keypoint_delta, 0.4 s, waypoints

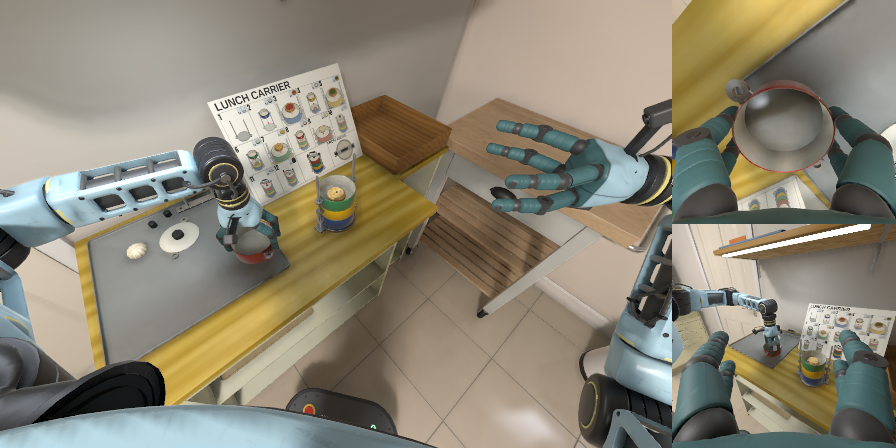R 228 212 273, -95 7 32, 32 3 95, 112, tips 19 -66 131, 19 66 131, -19 66 131, -19 -66 131. L -195 483 337, 0 100 0, -100 0 -5, 88, tips 19 52 131, 19 -53 131, -19 -54 131, -19 53 132. Base. Camera 566, 0 78 62, 100 0 0

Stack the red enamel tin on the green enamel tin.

R500500500 L545402532526501546476501451t499482501i500527501m500529501r500473500 B500500500
